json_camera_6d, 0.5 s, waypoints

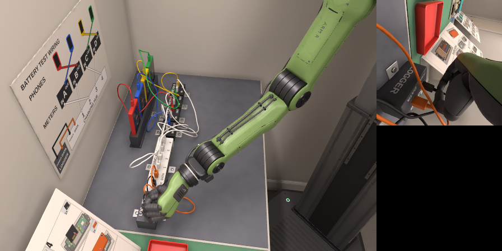R -123 215 822, -90 23 37, -9 73 -67, 0, tips 18 37 106, 19 51 107, 7 44 69, -10 40 61. Base. Camera 824, 0 -69 -73
{"arm": {"position": [-0.123, 0.215, 0.822], "rotation": [0.427, 0.640, 0.639, -0.093, 0.734, -0.673], "gripper": 0.000, "thumb": [0.018, 0.037, 0.106], "index": [0.019, 0.051, 0.107], "middle": [0.007, 0.044, 0.069], "ring": [-0.010, 0.040, 0.061]}, "base": [0.000, 0.000, 0.000]}

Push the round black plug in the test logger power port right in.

{"arm": {"position": [-0.122, 0.221, 0.824], "rotation": [0.429, 0.635, 0.642, -0.079, 0.734, -0.674], "gripper": 0.000, "thumb": [0.019, 0.047, 0.101], "index": [0.021, 0.043, 0.102], "middle": [0.007, 0.045, 0.064], "ring": [-0.010, 0.041, 0.058]}, "base": [0.000, 0.000, 0.000]}
